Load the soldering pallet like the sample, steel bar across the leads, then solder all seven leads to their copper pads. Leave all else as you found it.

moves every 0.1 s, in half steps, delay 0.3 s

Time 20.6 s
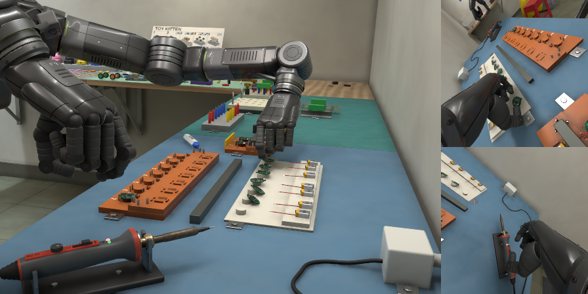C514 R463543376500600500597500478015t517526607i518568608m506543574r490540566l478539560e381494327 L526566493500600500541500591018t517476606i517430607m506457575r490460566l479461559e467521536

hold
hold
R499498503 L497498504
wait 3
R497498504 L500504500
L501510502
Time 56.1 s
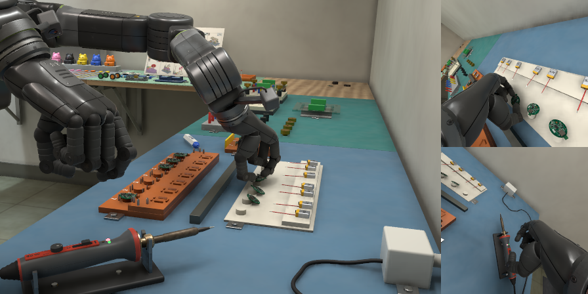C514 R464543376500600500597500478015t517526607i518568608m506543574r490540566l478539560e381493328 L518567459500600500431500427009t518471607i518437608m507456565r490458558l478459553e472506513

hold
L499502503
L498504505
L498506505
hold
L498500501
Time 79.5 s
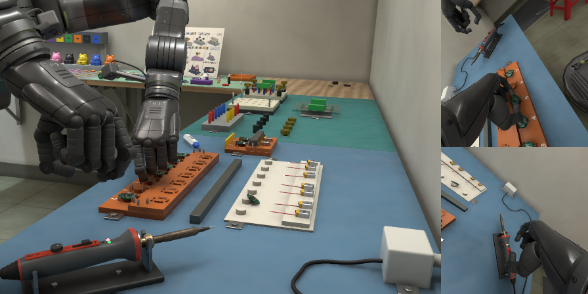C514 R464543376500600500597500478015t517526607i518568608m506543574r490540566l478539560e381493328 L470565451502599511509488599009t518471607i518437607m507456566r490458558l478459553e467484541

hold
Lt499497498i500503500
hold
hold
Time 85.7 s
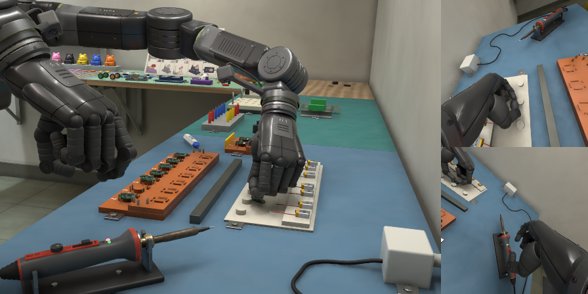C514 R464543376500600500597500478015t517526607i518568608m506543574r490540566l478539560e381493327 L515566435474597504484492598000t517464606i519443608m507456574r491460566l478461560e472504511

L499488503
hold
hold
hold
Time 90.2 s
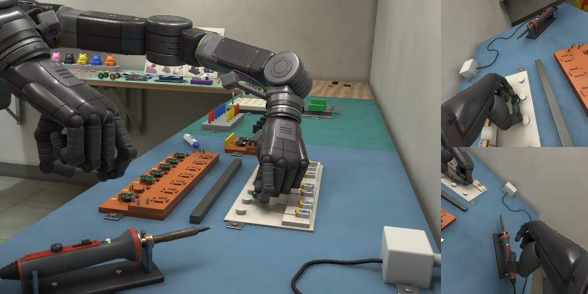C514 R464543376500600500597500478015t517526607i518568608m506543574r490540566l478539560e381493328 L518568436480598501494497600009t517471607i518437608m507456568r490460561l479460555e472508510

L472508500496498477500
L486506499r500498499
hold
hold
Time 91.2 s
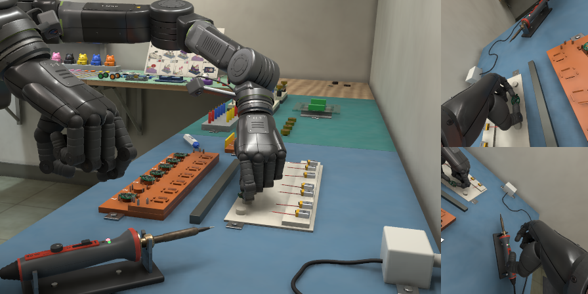C514 R464543376500600500597500478015t517526607i518568608m506543574r490540566l478539560e381493328 L512567435500600500493500600010t517471607i518437609m507455566r490458558l478459553e472500522

L501500502
L503504501
hold
L500502500
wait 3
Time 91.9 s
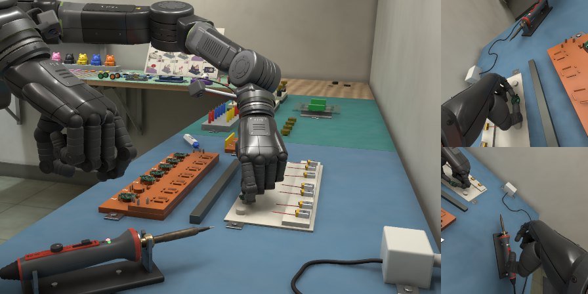C514 R464543376500600500597500478015t517526607i518568608m506543574r490540566l478539560e381493328 L513568435500600500493500600010t517471607i518437609m507455566r490458558l478459553e472501522

Lt500499499i501502499
Lt500501500i500501500
Li500499500
Lt500502500i500498500
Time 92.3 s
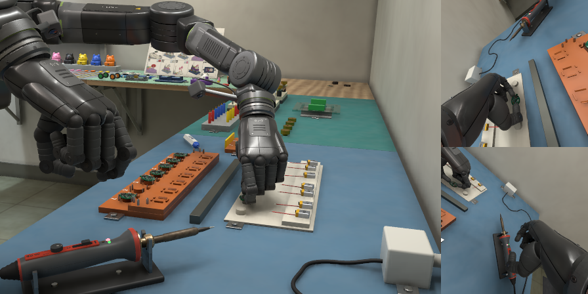C514 R464543376500600500597500478015t517526607i518568608m506543574r490540566l478539560e381493328 L513568435500600500493500600010t517471607i518437609m507455566r490458558l478459553e472501522

Lt500503500i500497500
Li499496500m500501502r500500502l500500502
Lt500501500m500501505r500501504l500500503
Li500498499m500500506r500500504l500500503
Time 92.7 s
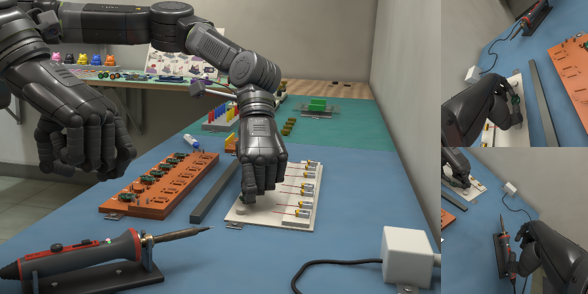C514 R464543376500600500597500478015t517526607i518568608m506543574r490540566l478539560e381493328 L513569435500600500493500600011t517472607i518436609m507455566r490458558l478459553e472501521

L499494503m500500505r499500503
L499488503m500500503r500500502l500500502
L497476502500492500500t499502500i499498500m500500502r500500502
L497462502500476500500
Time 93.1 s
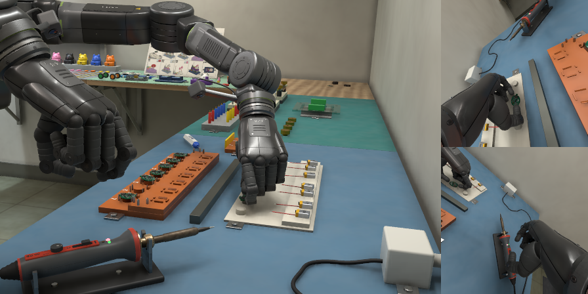C514 R464543376500600500597500478015t517526607i518568608m506543574r490540566l478539560e381493328 L513569435500600500493500600015t517474607i517432608m507456570r490458561l478459556e472501521

L497460504499458498500r500501502l500500501e496432509
L497472504499444498500e491412496
L497488504500438500500l501501501e484402472
L497498502500438500500r500501501l501502502e480404447
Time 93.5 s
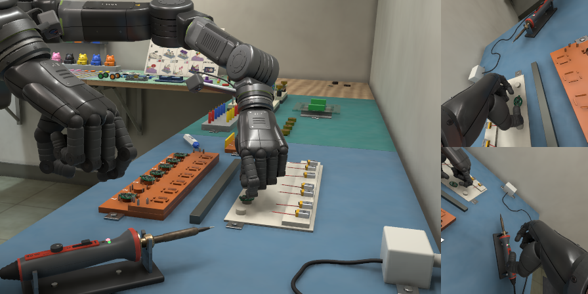C514 R464543376500600500597500478015t517526607i518568608m506543574r490540566l478539560e381493328 L513565435500600500486500599017t517476607i517431608m507456574r490458564l478459558e472497523

L497506502500440500500l501501501
L497518502500444500500
L499526503500450500500e480464431
L499522503498464501500
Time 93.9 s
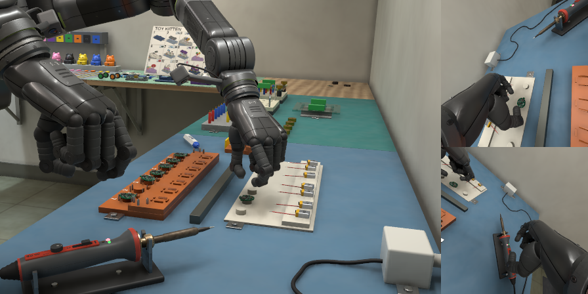C514 R464543376500600500597500478015t517526607i518568608m506543574r490540566l478539560e381493328 L513561435501600500448500586018t517476607i517430608m507456574r490459565l479460559e469478519

L500512504
L500500504500494500500
hold
hold
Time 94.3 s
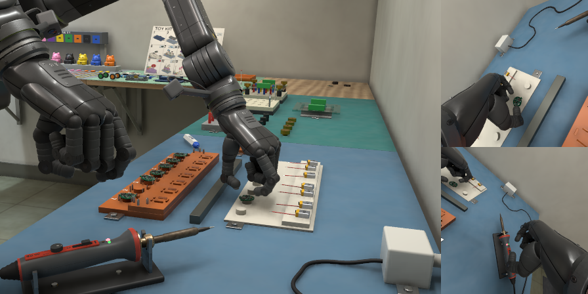C514 R463543376500600500597500478015t517526607i518568608m506543574r490540566l478539560e381493328 L512566435500600500423500564018t517476607i517430608m507456574r490460566l479461559e465469506

hold
hold
hold
hold
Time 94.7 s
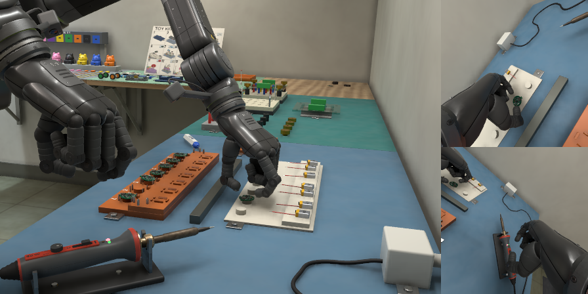C514 R464543376500600500597500478015t517526607i518568608m506543574r490540566l478539560e381493328 L513566436500600501422500562018t517476607i517430608m507456574r490460566l479461559e465469505

L499504503
L499510503e507516505
L498512501e510522510
L499510503t501497500i501503500e511522512
Lt501495500i501505500
Li501505500
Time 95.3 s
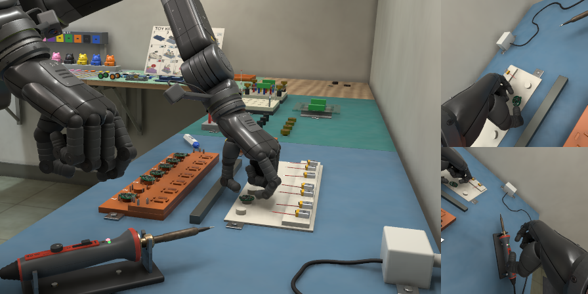C514 R463543376500600500597500478015t517526607i518568608m506543574r490540566l478539560e381493328 L513567435500600501422500562018t517476607i517430608m507456574r490460566l479461559e465470505

L498498501i500505500
Lt500498499i500505500
Lt500502499i500501499
Lt500499498i501502498m500500499r500500498l500500499
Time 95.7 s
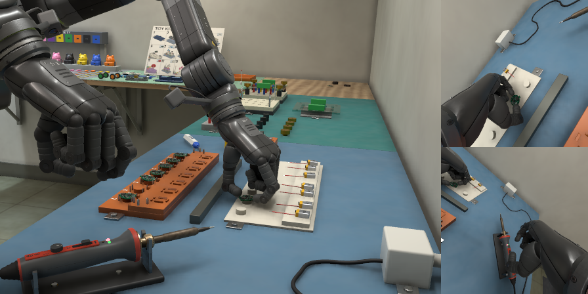C514 R463543376500600500597500478015t517526607i518568608m506543574r490540566l478539560e381493328 L513569436500600501422500562012t517472607i518435608m507456574r490460566l479461559e466473507

Lm500500497r500500497l500500497
Lt500497499i500503499r500500497
L498492501t500498500m500500497r500500497l501500497
L494484501500502500500m500500497r500500497e504504516
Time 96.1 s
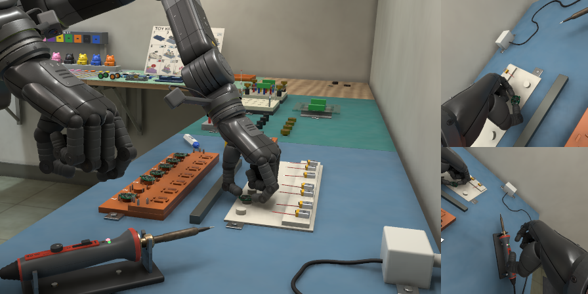C514 R464543376500600500597500478015t517526607i518568608m506543574r490540566l478539560e381493328 L513569435500600501422500562011t517473606i518437607m507456574r490460566l479461559e466473507

L475470505498516501500i501504499m500500497r500500497l500499498e505504545
L452462509498536501500m500500497r500499498l500499498e508508571
L424464513500556500500e508524592
L404476513500572500500e507538595
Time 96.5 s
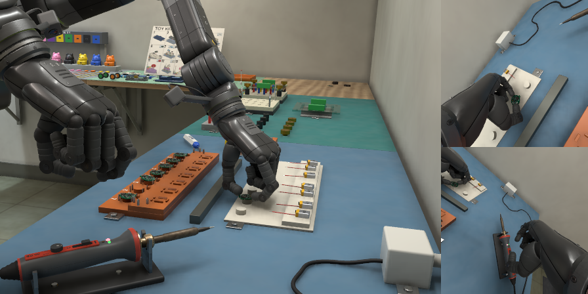C514 R464543376500600500597500478015t517526607i518568608m506543574r490540566l478539560e381493328 L512568435500600501422500563010t518471606i518437607m507456570r490460562l479461556e467473508

L395486513500580500500m500500498r499499499l500499499e506546579
L392492512498584501500e504546560
L390502513499582503500
L394508511499580503500
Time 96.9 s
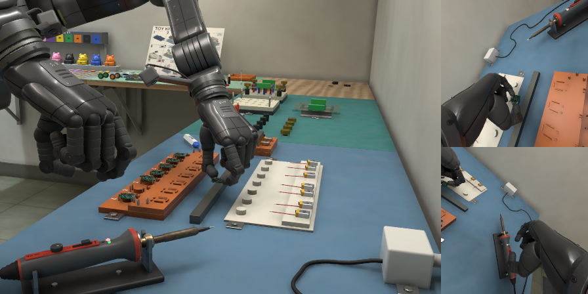C514 R463543376500600500597500478015t517526607i518568608m506543574r490540566l478539560e381493328 L499562437500600501448500585010t518471607i518437608m507456567r490459560l479460554e468476525

L406518512498572501500
L421524510498560501500
L452518509501536502500
L479508503
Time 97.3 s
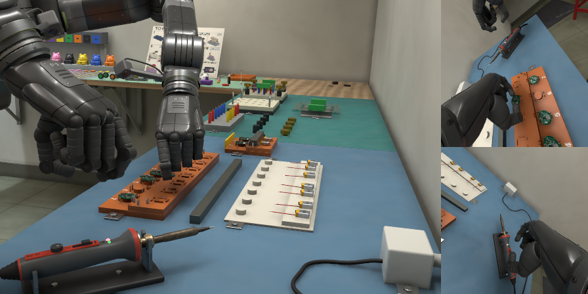C514 R464543376500600500597500478015t517526607i518568608m506543574r490540566l478539560e381493328 L478561439501600500502500600010t518471607i518437608m507456565r490459559l478459553e469486535

hold
hold
hold
hold
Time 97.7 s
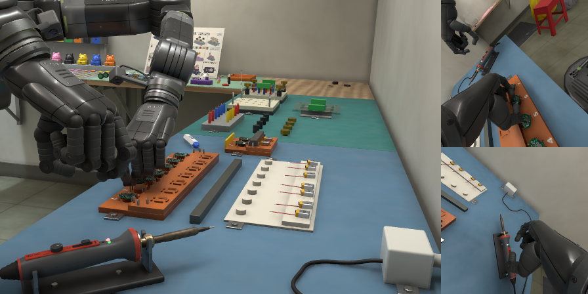C514 R464543376500600500597500478015t517526607i518568608m506543574r490540566l478539560e381493328 L467565440500600500530500595010t518471607i518437608m507456565r490459559l478459553e469494536

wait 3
L503504501500508500500
L504510500500516500500e504516491
L503510501
L500506500
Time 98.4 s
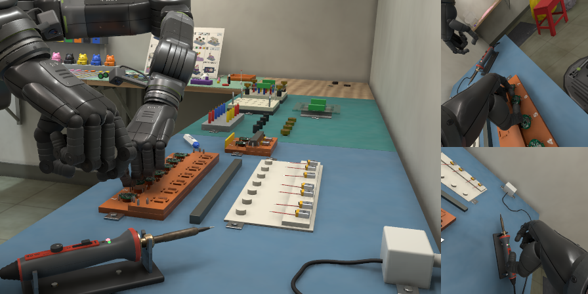C514 R464543376500600500597500478015t517526607i518568608m506543574r490540566l478539560e381493328 L467565440500600500530500595010t518471607i518437608m507456565r490459559l478459553e469494536

L498502501
hold
hold
hold
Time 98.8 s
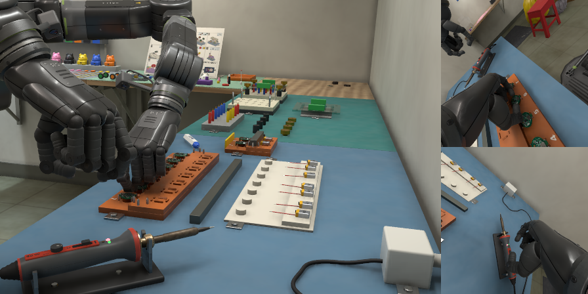C514 R464543376500600500597500478015t517526607i518568608m506543574r490540566l478539560e381493328 L468567440500600500537500593010t518471607i518437608m507456565r490459559l478459553e470496535

Li500502499
Lt500500501i500501500
L499498503499502498500t500501500i500499500
Lt500502500i500498500
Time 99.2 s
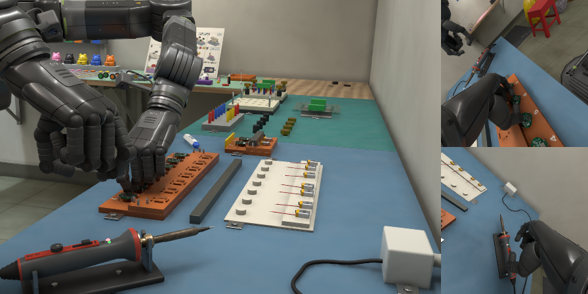C514 R464543376500600500597500478015t517526607i518568608m506543574r490540566l478539560e381493327 L468567440500600500537500593010t518471607i518437608m507456565r490459559l478459553e470496535

Lt500503500i500497500
Lt500502500i500496500m500500503r500500502l500500502
hold
hold
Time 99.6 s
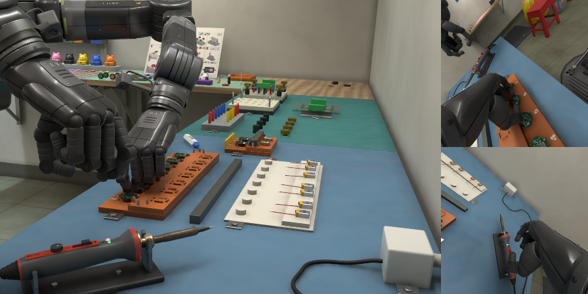C514 R464543376500600500597500478015t517526607i518568608m506543574r490540566l478539560e381493327 L468567440500600500537500593012t518473607i518436608m507456565r490459559l478459553e470497535

L498496501r500501501l500501501
L498488501i499500500
L501472511502496503500t499502500i499497500m500501502r500500502l501501502
L507454528506490510500i499498500m500501504r500500502l501501503
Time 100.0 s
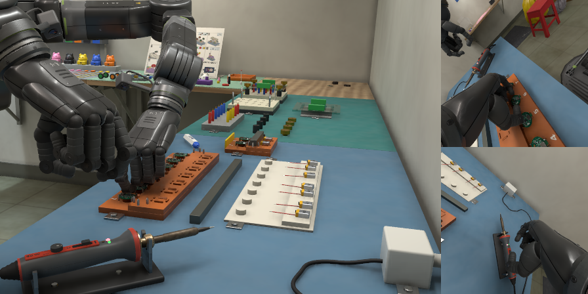C514 R464543376500600500597500478015t517526607i518568608m506543574r490540566l478539560e381493328 L468567440500600500537500593015t518474607i518432608m507456568r490459561l478459555e470497535

L510464547508484518500m500500505r500500502l501501503
L511500560511480524500r500500502e488504541
L508524555509482520500r500500502e491512533
Lm499500501r500500502l500500501
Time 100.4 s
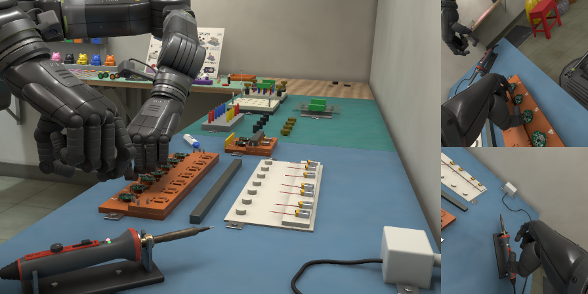C514 R464543376500600500597500478015t517526607i518568608m506543574r490540566l478539560e381493328 L469561443496600502533499594017t517476607i517430608m507457571r490459563l478460557e469494537

L500504509
Lm500500501
hold
hold
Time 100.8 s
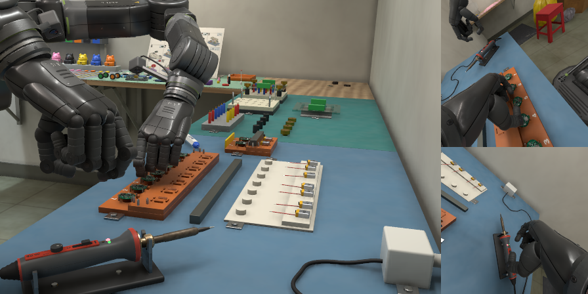C514 R464543376500600500597500478015t517526607i518568608m506543574r490540566l478539560e381493327 L470564452484599506524498597018t517476607i517430608m506456574r490460565l478461559e467496544

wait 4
L498506501
L498514501499500498500
L498516501
L497510502t500497500i500503500
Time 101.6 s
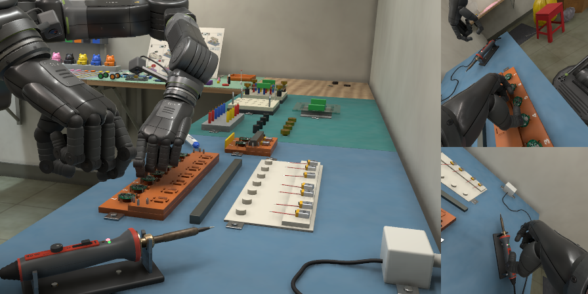C514 R464543376500600500597500478015t517526607i518568608m506543574r490540566l478539560e381493327 L470564451485599506524498597018t517476607i517430608m506456574r490460566l478461559e467496543

L498504501t501495500i501505500
Li501505500
Li501505500
Lt500498500i500505500
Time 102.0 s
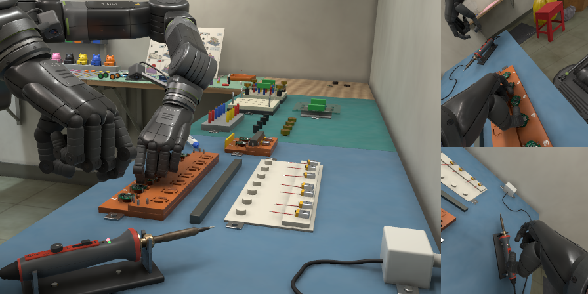C514 R464543376500600500597500478015t517526607i518568608m506543574r490540566l478539560e381493327 L470567451485599506524498597017t517476607i517431608m506456574r490460566l478461559e468497543

Lt500502499i500501499
Lt499499498i500502498m500500498r500500499l501500499
Lt500498498m500500497r500500497l501500497
Lt500497499i500503499m500500497
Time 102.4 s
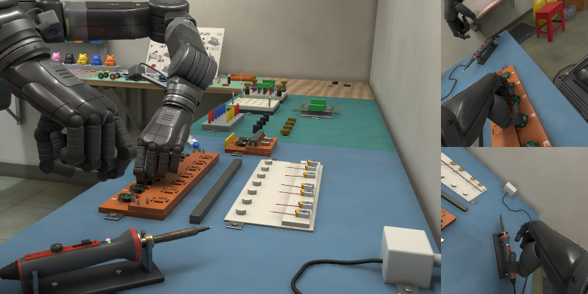C514 R464543376500600500597500478015t517526607i518568608m506543574r490540566l478539560e381493327 L470567451485599506524498597010t518472607i518436608m506456574r490460566l478461559e468497543

L499492503m500500497r500500497
L499488503498500497500i501504499m500500497r500500497l500500498
L498486501493500483500m500500497l500500498
L496490500489498472500i501505498m500500497r500499497l500499498
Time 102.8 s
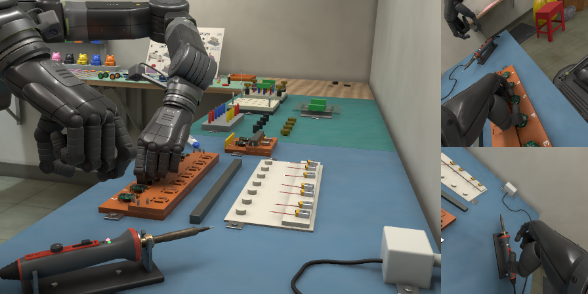C514 R464543376500600500597500478015t517526607i518568608m506543574r490540566l478539560e381493327 L470567451485599506524498597010t517471606i518437607m507456572r490460563l479461557e468497543

L493492499492498477500
Lm500499498l500499498
hold
hold
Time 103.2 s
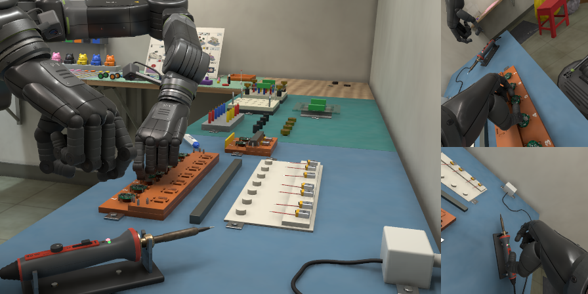C514 R464543376500600500597500478015t517526607i518568608m506543574r490540566l478539560e381493327 L470565451495600502524499597010t518471606i518437608m507456568r490460560l479460555e466495546

hold
hold
hold
hold
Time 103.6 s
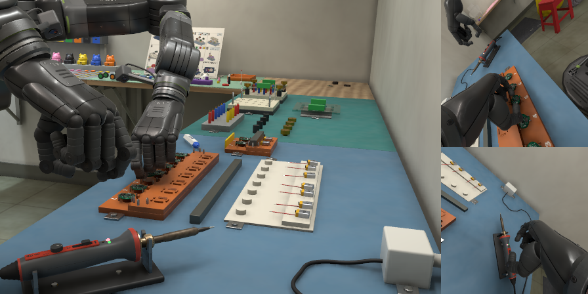C514 R464543376500600500597500478015t517526607i518568608m506543574r490540566l478539560e381493328 L470565451500600501523500597010t518471606i518437608m507455566r490459559l478459553e466493546

L499498503499500498500
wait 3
L500504500498514501500
L502510499498526501500e507524487
L502512499500522500500
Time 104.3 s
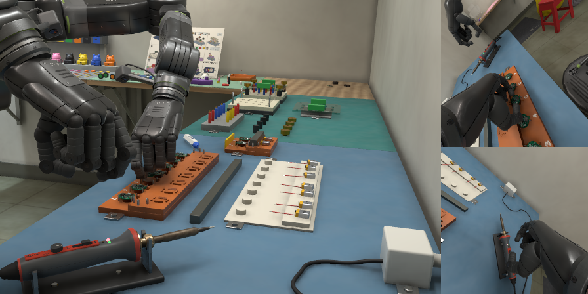C514 R464543376500600500597500478015t517526607i518568608m506543574r490540566l478539560e381493328 L470565451500600500523500597010t518471606i518437608m507455566r490459559l478459553e466493547

L502506499
L498502501
hold
hold
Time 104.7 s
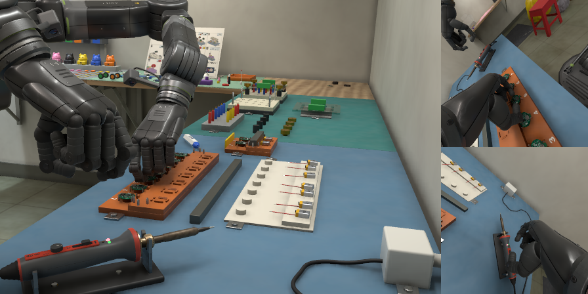C514 R464543376500600500597500478015t517526607i518568608m506543574r490540566l478539560e381493328 L471567451500600500535500594010t518471606i518437608m507455566r490459559l478459553e467496545

hold
Lt500499500i501503499r500499499
Lt500499500i500501500r500499500
Lt500501500i500499500r500501500
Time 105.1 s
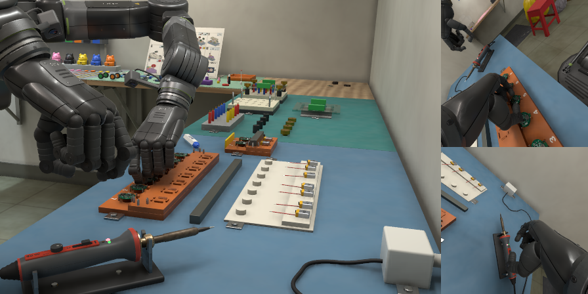C514 R464543376500600500597500478015t517526607i518568608m506543574r490540566l478539560e381493328 L470567451500600500535500594010t518471606i518437608m507455566r490459559l478459553e467497545

Lt500502500i500498500r500501500
Lt500503500i500498500
Li499497500m500501502r500500502l500500502
Lm500501505r500500504l500500503
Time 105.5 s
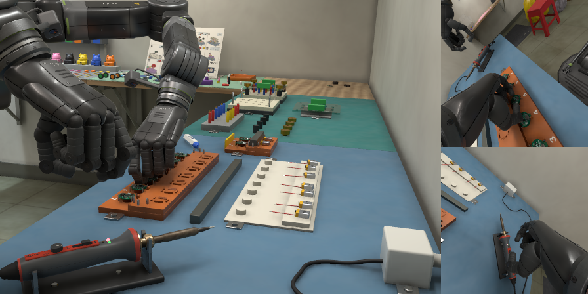C514 R464543376500600500597500478015t517526607i518568608m506543574r490540566l478539560e381493328 L471567451500600500535500594011t518471607i518436608m507455566r490459559l478459553e467497545

Lm500500506
Lt499500500m500500505r500500503l500500503
L499492503m500500503r500500502
L504484503500498500500t500499500m500500502r500500502
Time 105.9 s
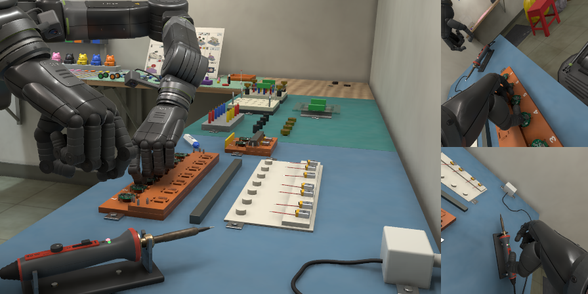C514 R464543376500600500597500478015t517526607i518568608m506543574r490540566l478539560e381493328 L471567451500600500535500594014t518474607i517433608m507456569r490459561l478459555e467497545

L523472501500484500500r500500502l500500501
L548466500500468500500
L577470503500450500500r500500502e495466503
L598478503500436500500l501502502
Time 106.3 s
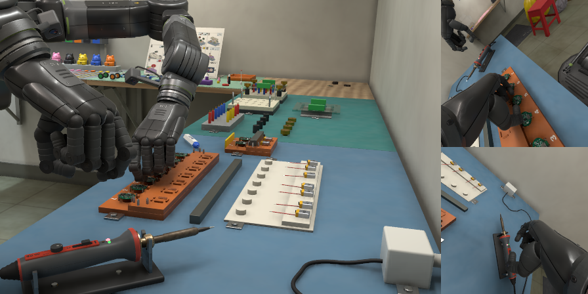C514 R464543376500600500597500478015t517526607i518568608m506543574r490540566l478539560e381493328 L471566451500600500534500594014t517474607i517433608m507456574r490459564l478459557e467496545

L607486502499430498500
L607492502499430498500l501501501e502462476
L608496501499428498500e505458463
L608498501499428498500e507460450
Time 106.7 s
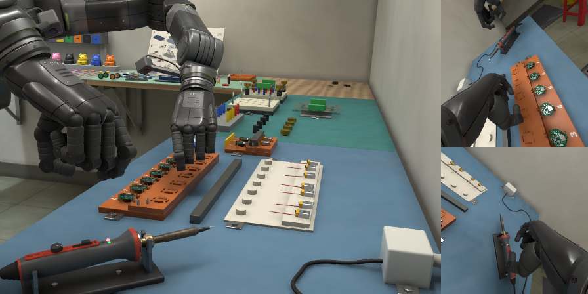C514 R464543376500600500597500478015t517526607i518568608m506543574r490540566l478539560e381493328 L488560451500600500497500600014t518473607i517433608m507456574r490459566l478461559e466490545

L610500500502428499500e509478447
L608502501502430499500e513498442
L608508501501428497500e516520443
L607514502501430497500e517530436
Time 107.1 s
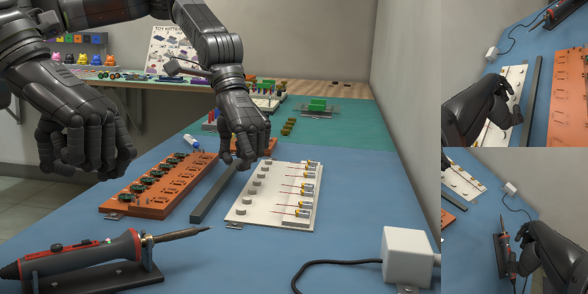C514 R464543376500600500597500478015t517526607i518568608m506543574r490540566l478539560e381493328 L510560451500600500450500586013t518473607i517433608m507456574r490459566l479461560e467483539

L592520501499438498500e515532432
L576524501499448498500e512530431
L542518502501470497500
hold
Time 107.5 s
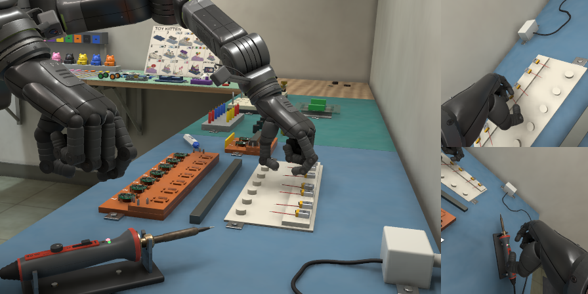C514 R464543376500600500597500478015t517526607i518568608m506543574r490540566l478539560e381493328 L532562451499600500415500553013t518473607i517433608m507456574r490459566l479461560e470485527

L499500503502498499500
hold
hold
hold
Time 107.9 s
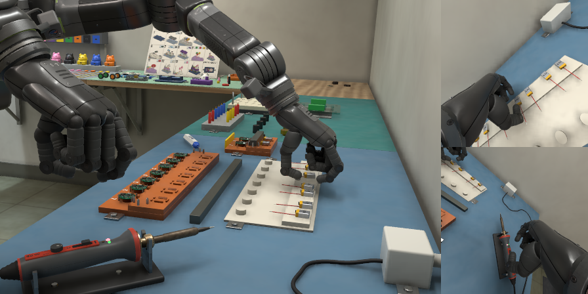C514 R464543376500600500597500478015t517526607i518568608m506543574r490540566l478539560e381493328 L540565451500600500407500536013t518473607i517433608m507456574r490459566l479461560e471489519

hold
hold
L498498501
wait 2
L498504501
L500510500
L500510500
L498506501
